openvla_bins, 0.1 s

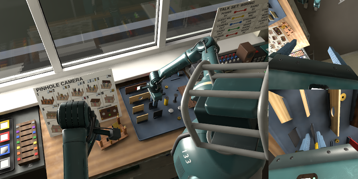R 114 73 1438, 1 63 78, -33 -73 60, 24. L -128 189 701, 2 63 77, -28 74 -60, 110. Base. Camera 1226, -2 -63 -77

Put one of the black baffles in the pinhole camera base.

128 128 128 128 128 128 55 128 128 128 128 128 128 255 128 128 128
